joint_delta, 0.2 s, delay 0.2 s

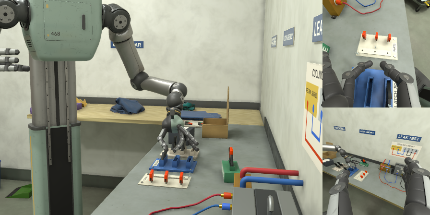R joints -14 45 30 116 -65 35 122, 456 -264 436, 42 91 -7, 89 -40 20, 126, tips 0 -75 145, 23 74 147, 0 74 147, -23 74 147. L joints -21 28 15 105 -59 -21 110, 439 293 98, 53 -45 -72, -67 -74 -3, 16, tips 0 18 145, 23 -103 129, 0 -16 147, -23 -102 129. Torso joints 906. Base. Camera 1595 -495 477, -83 53 -15, 54 84 0

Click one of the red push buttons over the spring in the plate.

R499500501501500501500500 L675489392401504412514500t500500500i500500500m500501500r500500500 B500500500
